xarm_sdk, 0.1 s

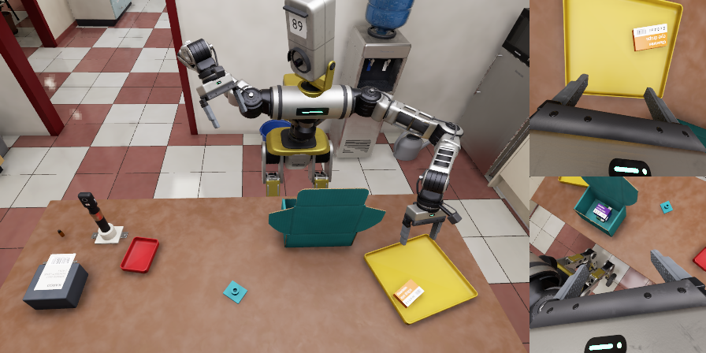R 217 -293 371, 41 40 -82, 70 -71 0, 110. L 532 301 114, 31 1 -95, 17 -98 4, 99. Base. Camera 1037 -242 947, -69 6 -72, 6 100 2
right.set_servo_cartesian([217.1, -292.5, 371.3, 179.8, -34.9, 44.8])
right.set_gripper_position(850)
left.set_servo_cartesian([532.5, 301.3, 114.1, 177.4, -17.8, 10.5])
left.set_gripper_position(767)
base.move(0.0, 0.0, 0.0)

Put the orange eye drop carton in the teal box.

right.set_servo_cartesian([217.0, -292.7, 371.2, 179.8, -35.0, 44.8])
left.set_servo_cartesian([586.0, 292.1, 103.1, 178.5, -17.6, 16.7])
